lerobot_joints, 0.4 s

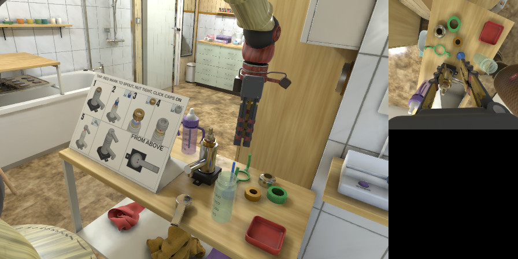R joints -16 16 27 81 0 55 -120, 625 171 191, 1 1 -100, -70 -72 -1, 40. Torso joints 253. Camera 141 -274 503, 52 74 -43, 84 -54 8
{"j1.pos": -15.9, "j2.pos": 16.2, "j3.pos": 27.4, "j4.pos": 81.1, "j5.pos": 0.3, "j6.pos": 54.5, "j7.pos": -120.2, "grip.pos": 30, "t1.pos": 253.4}

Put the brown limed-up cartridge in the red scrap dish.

{"j1.pos": -24.1, "j2.pos": 14.5, "j3.pos": 26.4, "j4.pos": 81.6, "j5.pos": 0.1, "j6.pos": 56.8, "j7.pos": -109.4, "grip.pos": 30, "t1.pos": 253.3}
